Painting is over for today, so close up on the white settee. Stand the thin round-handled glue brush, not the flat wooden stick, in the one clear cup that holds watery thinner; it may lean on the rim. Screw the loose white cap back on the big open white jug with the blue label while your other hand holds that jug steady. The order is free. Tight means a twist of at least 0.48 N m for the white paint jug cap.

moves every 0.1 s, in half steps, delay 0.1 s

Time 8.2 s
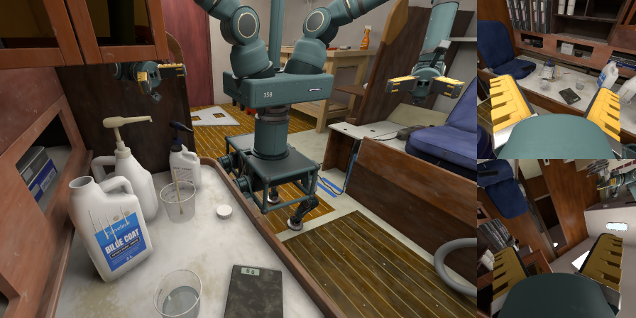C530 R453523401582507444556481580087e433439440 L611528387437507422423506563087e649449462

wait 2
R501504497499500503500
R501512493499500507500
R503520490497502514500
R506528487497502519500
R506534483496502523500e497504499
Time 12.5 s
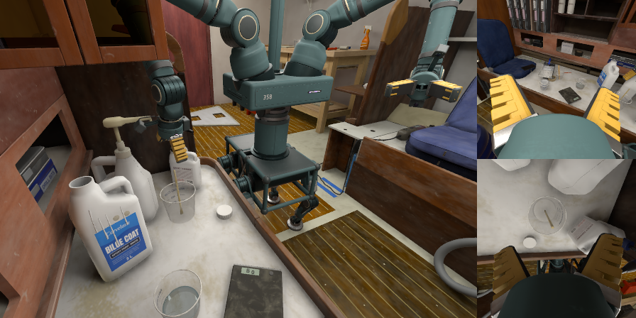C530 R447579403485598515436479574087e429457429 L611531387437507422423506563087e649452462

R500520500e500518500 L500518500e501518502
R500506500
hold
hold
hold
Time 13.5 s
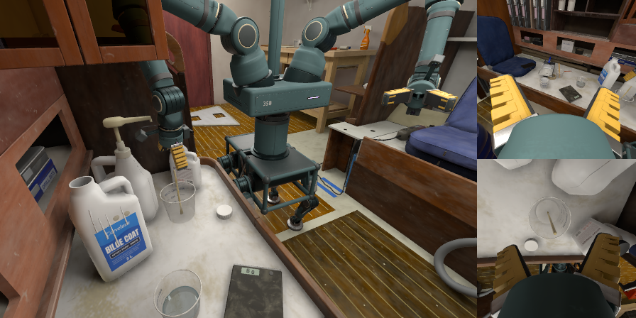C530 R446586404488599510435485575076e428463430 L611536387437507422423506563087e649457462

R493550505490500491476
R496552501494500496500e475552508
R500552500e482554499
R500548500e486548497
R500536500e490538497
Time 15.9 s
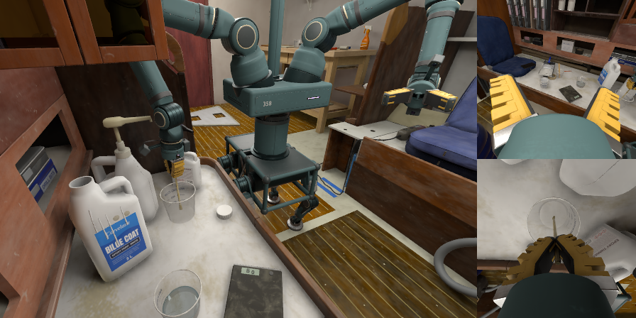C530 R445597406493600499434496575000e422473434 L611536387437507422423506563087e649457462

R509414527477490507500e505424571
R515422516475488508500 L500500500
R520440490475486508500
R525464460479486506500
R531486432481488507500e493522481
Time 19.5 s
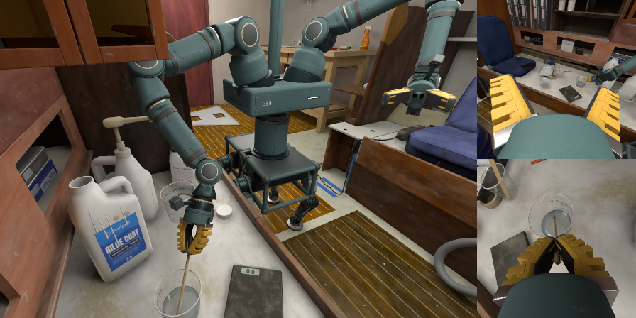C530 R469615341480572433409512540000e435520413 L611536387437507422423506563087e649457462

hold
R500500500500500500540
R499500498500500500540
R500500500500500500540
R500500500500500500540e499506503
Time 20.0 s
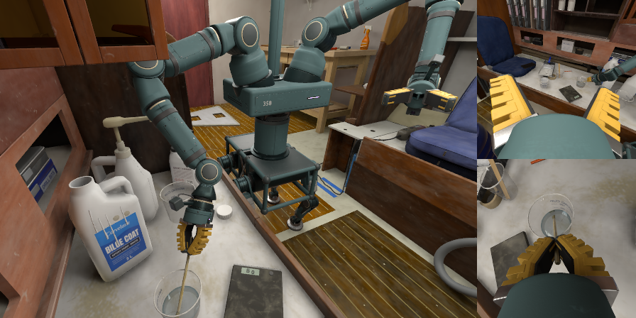C530 R469615341480572433409512540000e435520413 L611536387437507422423506563087e649457462

R500500500500500500540e499506503
R500500500500500500531e499504503
hold
hold
R501494504
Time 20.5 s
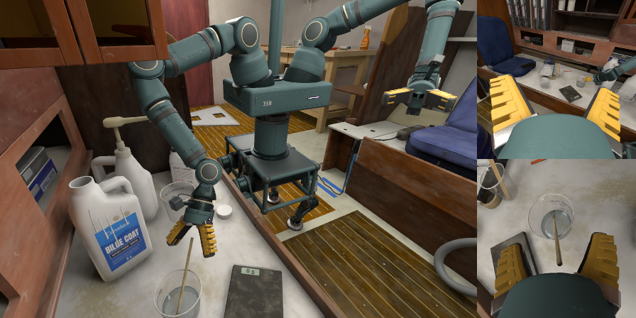C530 R469615341480572433409512540078e434520413 L611536387437507422423506563087e649457462

R503484514
R504468526
R502452538
R494440545502502499500e470448523
R480434547506504500500e468436528
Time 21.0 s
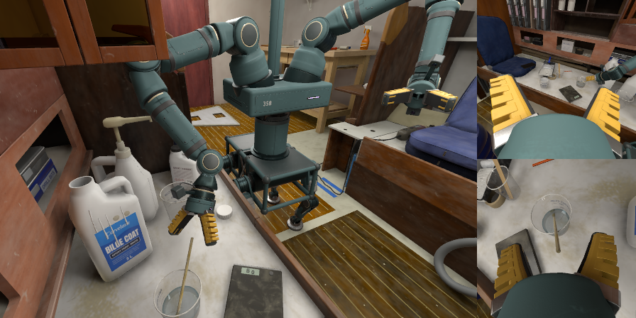C530 R470610345480572433409512540079e431515415 L611536387437507422423506563087e649457462

R466426548508504499500
R454422546510506498500
R448424542512506497500
R442426538513506499500e485394543
R434430529513508499500e492400544
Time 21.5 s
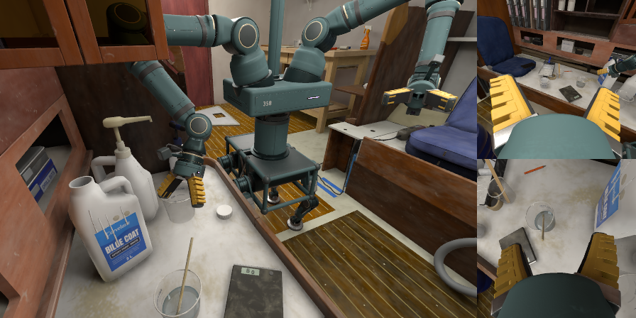C530 R461588359478577440411510545079e424491424 L611536387437507422423506563087e649457462

R426438515512508497500
R418446499512506497500
R409454487513506499500
R406456482513508499500e529432503
R406456480513508499500e532440498
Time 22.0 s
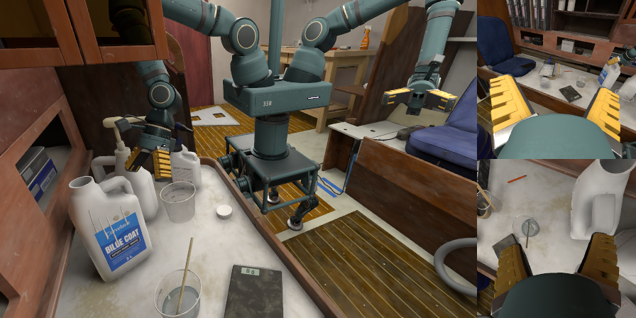C530 R440572362476583450414505551079e426466432 L611536387437507422423506563087e649457462

R408458481512506497500e535448490
R415460482510506498500e535458484
R429466483508506499500e528472484
R448474489506504500500e514488492
R470486495504502500500
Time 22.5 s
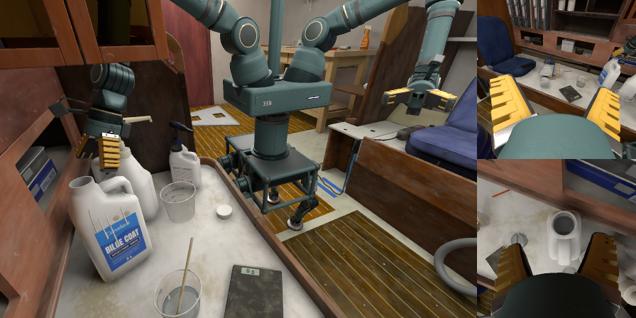C530 R416561357474588460418501556079e434453430 L611536387437507422423506563087e649457462

R488494498
hold
hold
R499508498
R497516497
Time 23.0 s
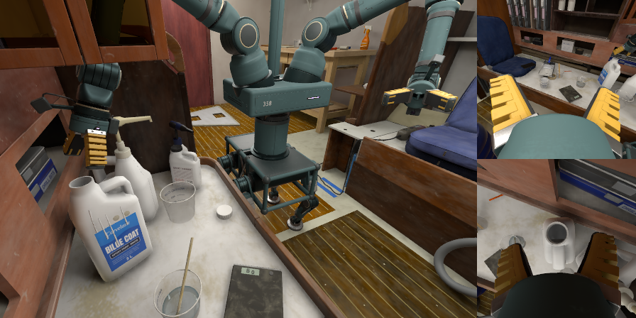C530 R412559356474589462418500557079e435453430 L611536387437507422423506563087e649457462

R493524494
R492530490
R490534487
R492536486
R493534488
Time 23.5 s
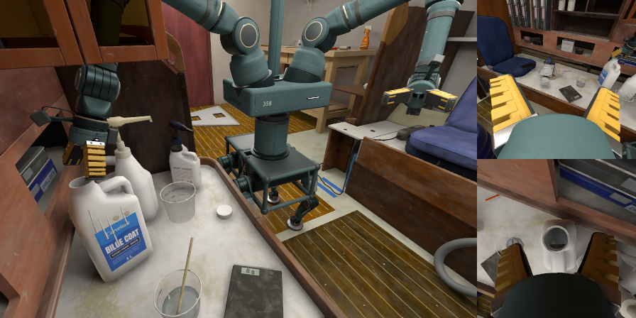C530 R411566354474589462418500557079e433459427 L611536387437507422423506563087e649457462

R494530490
R494524491
R495518493502502499500
R497508497
R497502499500500500500
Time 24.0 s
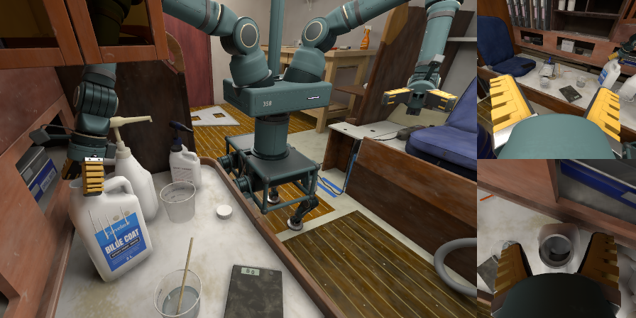C530 R409574351474589463418500558079e431466423 L611536387437507422423506563087e649457462

hold
hold
R501500502500500500460
R501500502500500500460
R500500500500500500460
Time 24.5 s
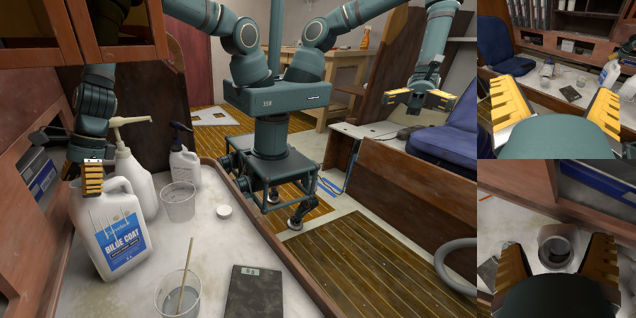C530 R409574351474589463418500558079e431467423 L611536387437507422423506563087e649457462

hold
hold
R500500500500500500460
R500500500500500500460
R498502501500500500490
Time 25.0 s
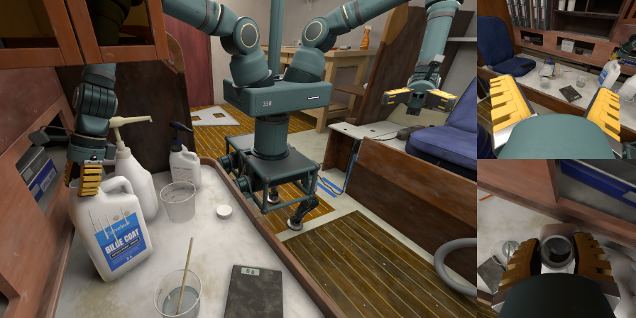C530 R409574351474589463418500558045e431466423 L611536387437507422423506563087e649457462

R498500501500500500490
R498496501500500500490
R499492503500502500500
R502486506500504500500
R506482510501510502500
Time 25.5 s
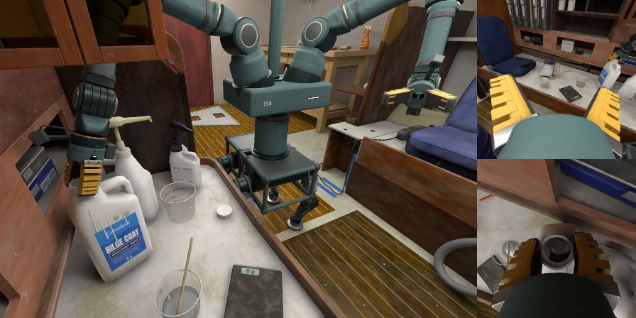C530 R409574351474589463418500558045e431466424 L611536387437507422423506563087e649457462

R514480518500516500500
R519482525498520501500
R522482532499524498500e502482510
R519488531502524499500e499488509
R515496526502518499500e501496502
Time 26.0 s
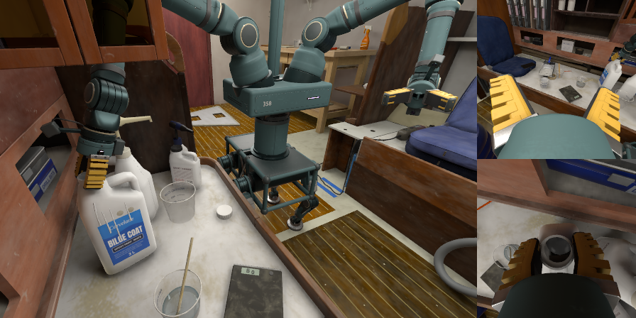C530 R412571356468589467429500570045e433462425 L611536387437507422423506563087e649457462

R510502513500510500500e501502497
R505504507e499506496
R504502505499502498500e499506496
R501500504e499506498
R503498503e501504497
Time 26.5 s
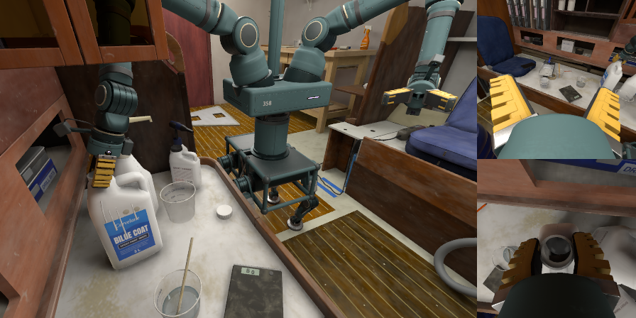C530 R414574360465589471436500577045e432462425 L611536387437507422423506563087e649457462

Re501502497
hold
hold
R503492501
hold
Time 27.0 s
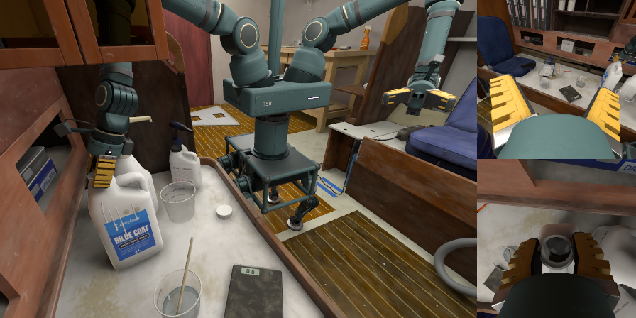C530 R414574360465589471436500577045e432463425 L611536387437507422423506563087e649457462

hold
hold
R500500500500500500537 L501500502500500500481
hold
hold
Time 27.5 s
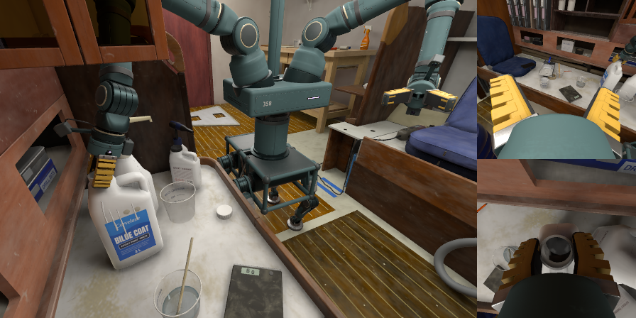C530 R414574360465589471436500577045e432463425 L611536387437507422423506563087e649457462

hold
hold
hold
L499500498
R501492504 L490502497
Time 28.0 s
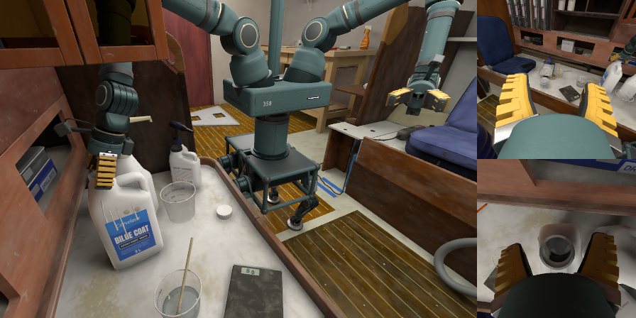C530 R414573360465589471436500577079e432463425 L611536387437507422423506563069e649457462

R507482506 L480504497502502499500
R513468512 L462508498504502499500
R521456520 L449512497505504496500
R532458532499502498500 L438516495507504495500
R544474545499504496500 L433516495507504495500
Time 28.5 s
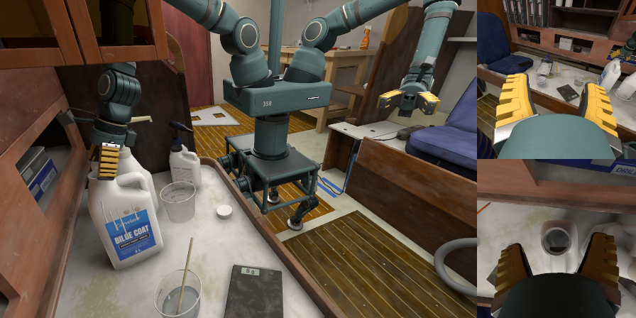C530 R417567363465589471436500577079e435456427 L604538386436510424424505565069e647457459

R555496557499506496500e502476525 L429518494507504495500
R564514567498508494500e493490525 L431518493507506495500
R566522573500508494500e489500520 L431516495507506495500
R569526576500508494500 L429516496507504495500
R571536569502506495500 L431518493507504495500
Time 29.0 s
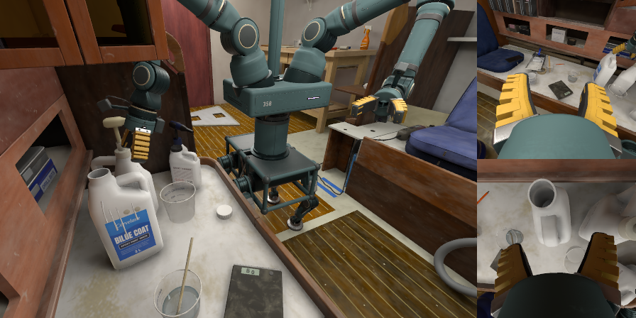C530 R432566379467590471441504580079e435450433 L585542384433517428427505569069e641459451

R569546559504502494500 L431518493507504495500
R565556543507496497500e475558480 L433516495507504495500
R563568533512492497500e476576467 L431516495507506495500
R564576524514488497500e484586455 L431518495507506495500
R564582520516486498500e494592447 L432516493507504495500
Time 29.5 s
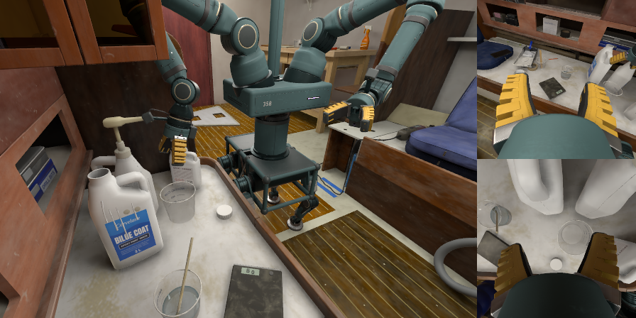C530 R450580393471593476440502580079e429462430 L566547383431524432431504572069e632461442

R562582520516486498500e501594448 L433516495507504495500
R563584522514486498500e508598449 L431516493507504495500
R564584520514486498500e515596451 L431518493507504495500
R561580518516486496500e523592456 L433518495507504495500
R562580520516484496500e529590458 L436516496507504495500
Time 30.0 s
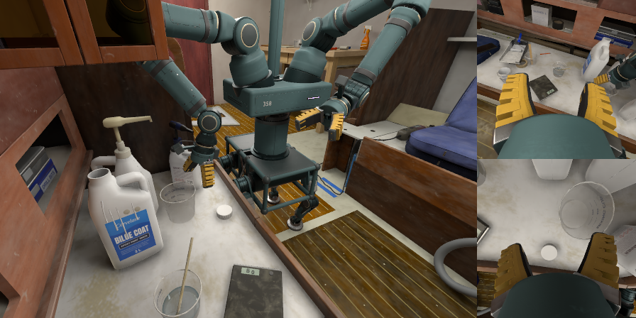C530 R468602398475596486430492571079e430488416 L547552381429531437434502575069e619464433

R565582521514484497500e536590460 L438514495505504496500
R561578518514486497500e540584465 L451510496504504499500
R555572519514488497500e535576475 L467508498504502499500
R545556514509490496500 L483504500
R532540509507492497500
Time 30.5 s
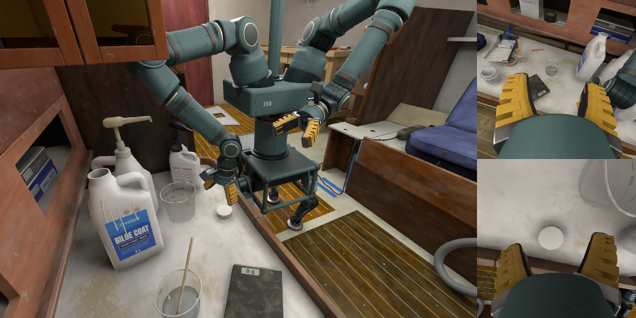C530 R484624404479598496421486560079e439512406 L533555380428536440436500577069e608466428

R515520505
R505506502
L500500500
hold
hold
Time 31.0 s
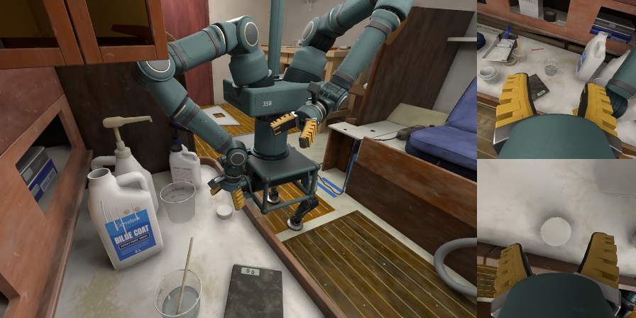C530 R488629405481598498419485556079e443518404 L532555380428537441436500577069e607466427

R497508499500500494500
R496518500500500489500
R491532499501500482500
R491542499502500478500e477522529
R491544499503500480500e481526527
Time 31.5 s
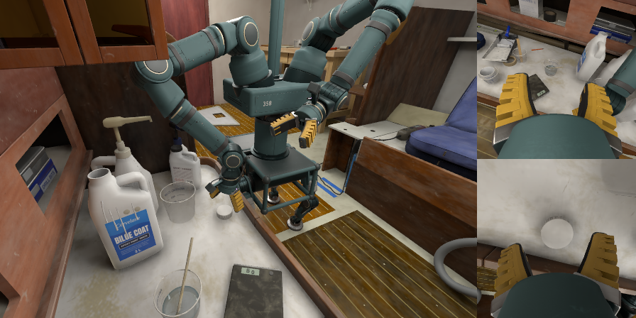C530 R488632405486599499418489556079e440519407 L532555380428537441436500577069e607466427

R494542500500498485500
R497532499501498491500
R498522501
hold
R500504500
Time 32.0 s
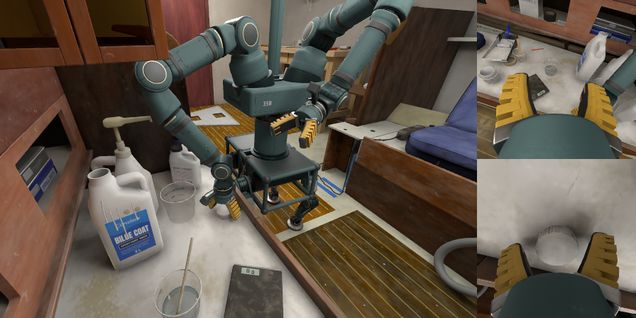C530 R486643405500600500417500556079e439525411 L532555380428537441436500577069e607466427

hold
R500500500
R500500500500500500460
R500500500500500500460
R500500500500500500460
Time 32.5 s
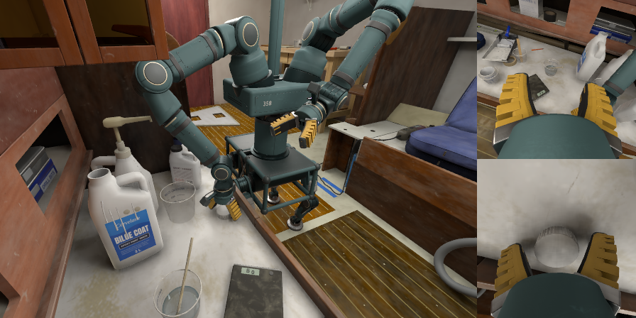C530 R486644405500600500417500556079e439525411 L532555380428537441436500577069e607466427

hold
R500500500500500500460
R500500500500500500490
R500498500500500500490
R500490500500500500490
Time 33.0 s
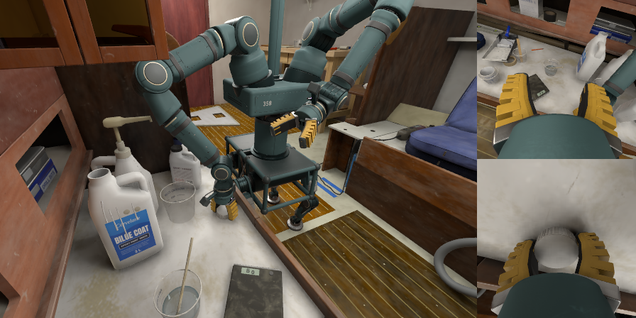C530 R486644405500600500417500556054e439525411 L532555380428537441436500577069e607466427

R500476500500502500490
R500456500499504503500e489470500
R497440499497506508500e484458502
R496424500494514513500e485448500
R492412501493520520500e488446498
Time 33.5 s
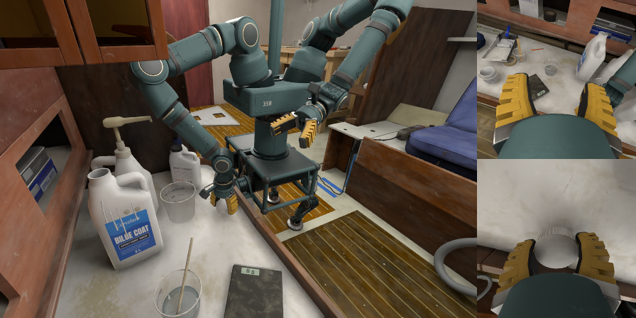C530 R486637405499600499418499557054e436519411 L532555380428537441436500577069e607466427

R492404501489526526500e494448496
R491402499486530529500e499448492
R484404498487528527500e503440490
R474406495490522523500e502434495 Le500500500
R460410490494514517500e493418509 L488502498
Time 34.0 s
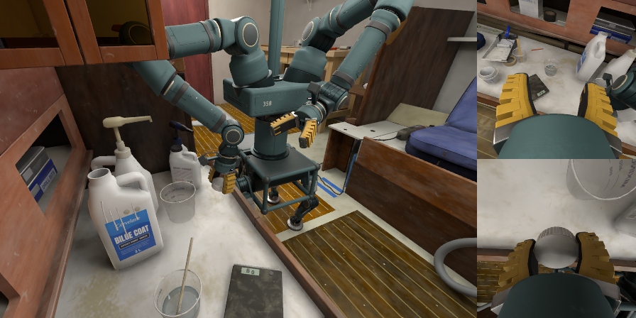C530 R484612405477597492433490574054e434503410 L532555380428537441436500577069e607466427

R447420487499504509500e488404524 L471506499502502499500
R434424481503498503500e485388538 L446510500501502497500
R427428480506494500500e488384550 L425516500501502497500
R426430478507492497500e499386552 L408518501501502497500
R425430479509492496500e509388555 L399520500503502497500
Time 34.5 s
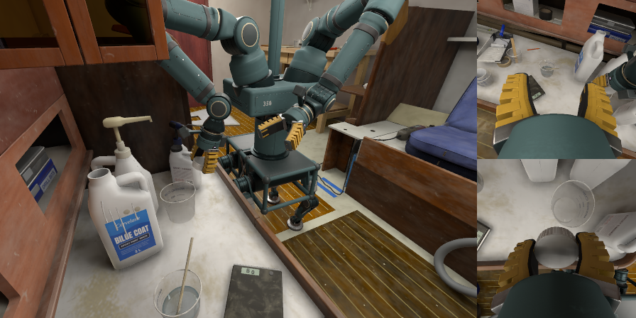C530 R468587401467594492439485578054e431476418 L521558380428538442437500578069e598468424

R425428479509492496500e517394553 L394520499503502497500
R425430479507492497500e523408551 L394522499503502497500
R424438472503490497500e523426547 L396520499
R421448465500488496500e518444540 L395520501501502497500
R420462457495484493500e507466534 L395520501503502497500
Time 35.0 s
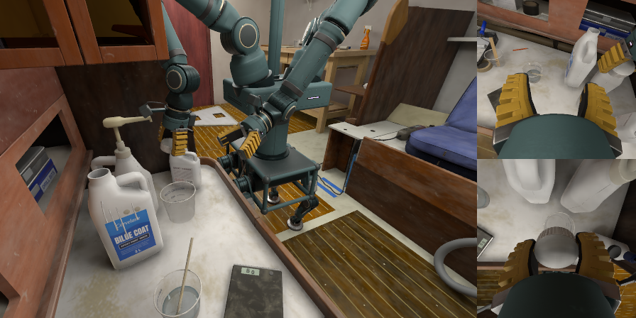C530 R447568395471596496432482571054e436449432 L493563379428541444439500579069e574474421

R418476447489480494500e494488528 L394520499503502497500
R416488441484478491500e483506522 L394522499503502497500e387520530
R417492438482478492500e473518519 L396522499e362512553
R420494440482478492500 L396520499501502497500e356516566
R427496441482480492500 L395520497501502497500e368532573
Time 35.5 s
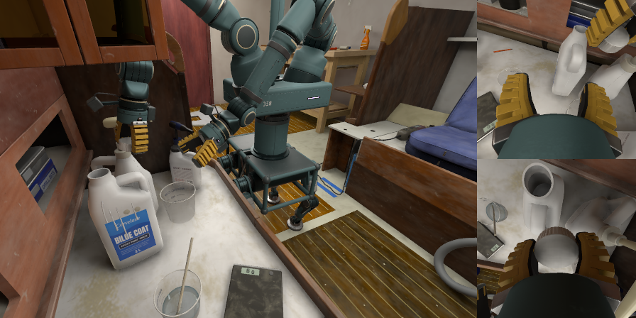C530 R427562382479596484421493561054e434447439 L466569379428544447441500580069e545481428

R443498456485484495500 L407520494501502497500e408546556
R457496468488488498500 L415522493
R478498483 L436524485501500497500
R493500494 L449528480
L460530475
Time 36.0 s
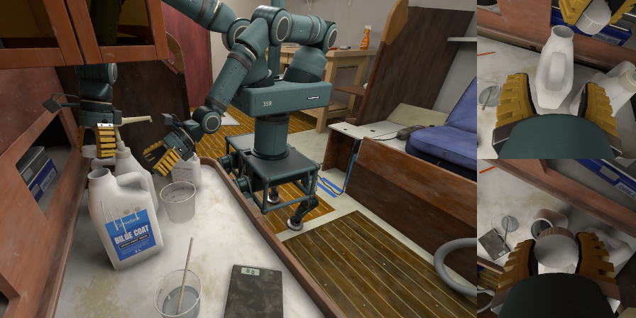C530 R411561369487594468413504549054e426455444 L439576378428546449442500582069e523494440

L470528478
L477522481
L487516484
L496508489
R500500500
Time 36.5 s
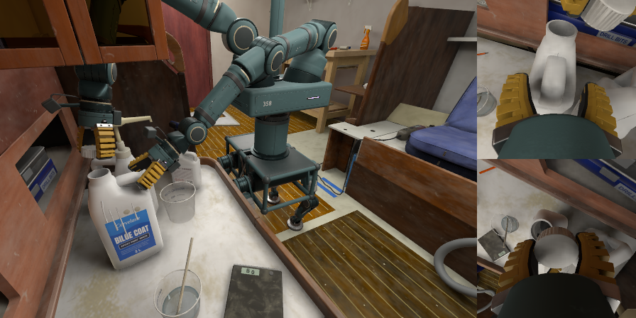C530 R411561369487594468413504549054e426455444 L431582373428547449442500582069e522514443

hold
hold
L501500497500500500460
L499500498500500500460
L500502500500500500460
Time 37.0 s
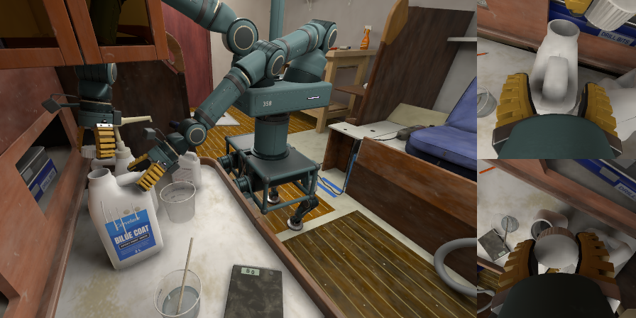C530 R411561369487594468413504549054e426455444 L431582372428547449442500582069e522516443

hold
L500500500500500500460
L500500500500500500464
hold
hold
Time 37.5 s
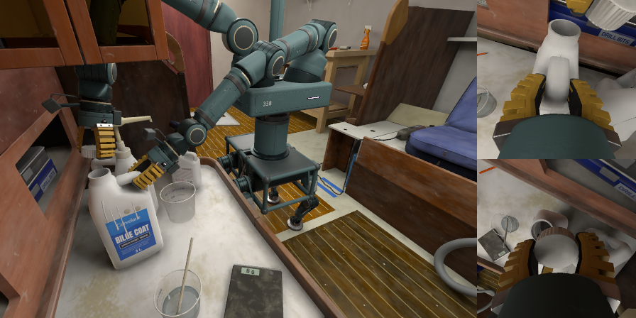C530 R411561369487594468413504549054e426455444 L431583372428547449442500582032e522516443

hold
hold
hold
hold
R505504491501498497500
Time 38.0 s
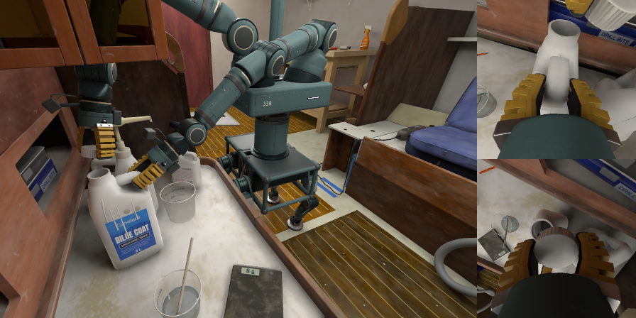C530 R411561369487594468413504549054e426455444 L431582372428546449442500582030e522516442

R512508482
R516514476504500499500
R516516476
R513514480504500499500
R508512488
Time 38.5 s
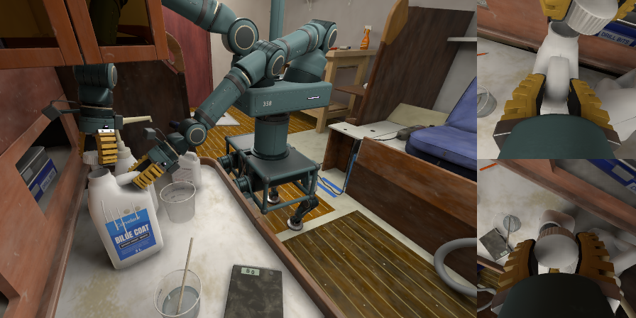C530 R414563365488595470413504549054e426459440 L431582372428546449442500582030e522516443

R502512495
R500514496
R499514496
R498512494
R497508493
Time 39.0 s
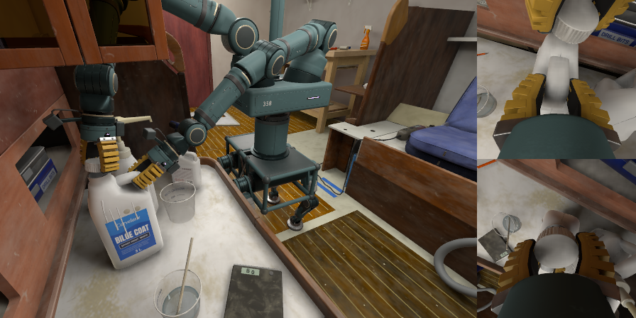C530 R415567363489595471413504549054e425462437 L431582372428547449442500582030e522516442

R496504491
R496504491504500499500
R496504491509500496500
R497502493517500493500 L500502500
R498504494524500490500
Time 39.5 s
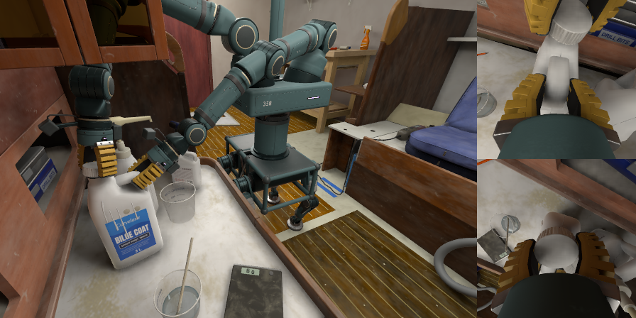C530 R414568361490596475413504549054e424466436 L431582372428547449442500581030e522516443

R498504494526500490500
R499504496524500490500
R499504498519500493500
R500506500515500494500
hold
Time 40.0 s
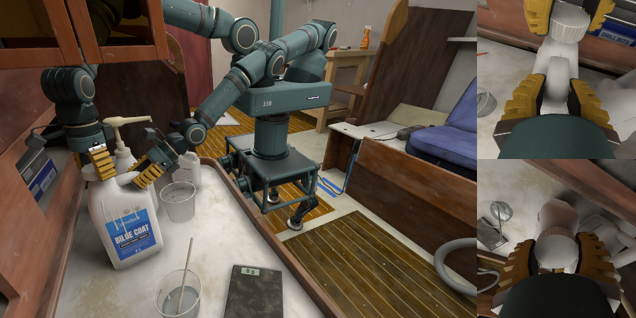C530 R414569360499600496413501549054e423474432 L431582372428547449442500581030e522516443

R500502500
hold
hold
R500506500
R500512500
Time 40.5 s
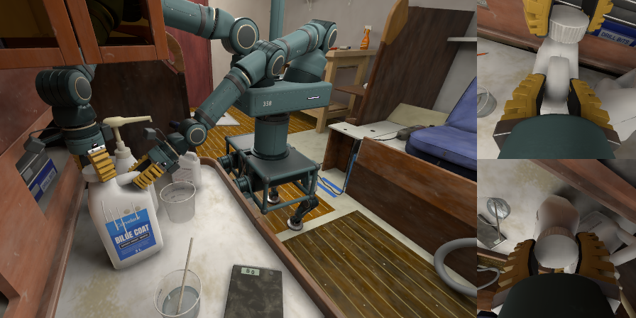C530 R414570360500600500413500550054e423475430 L431582372428546449442500582030e522515442

R500514500
R500512500500504500500
R500506500500526500500
R500502500500554500500
R500502500500582500500
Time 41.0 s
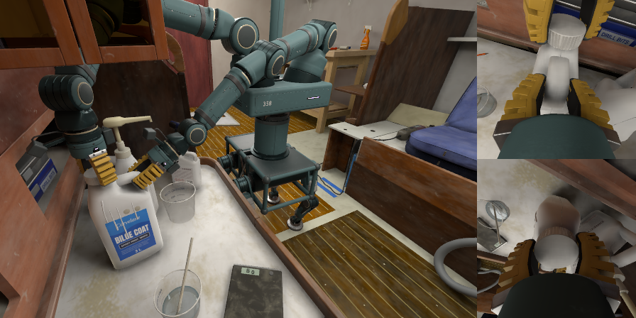C530 R414572360500600500417500556054e423476430 L431582372428546449442500582030e522516443

R499502498500600500500
R499502498499610498500
R499502498499610498500
R501502497500612500500
R501502497500612500500
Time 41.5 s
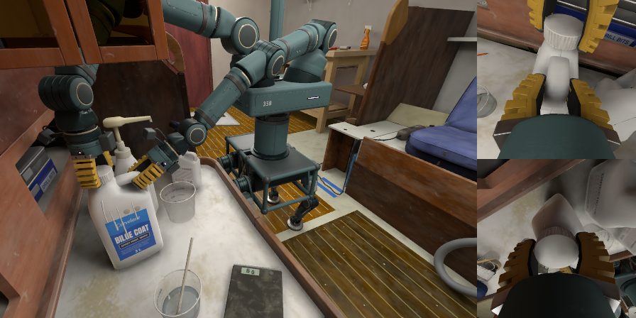C530 R414573361500600500494500600054e427473426 L431582372428546449442500581030e522516443

R499502498499610498500
R499502498499610498500e520484481
R500502496500612500500
R500502496500614500500
R499504496498612501500
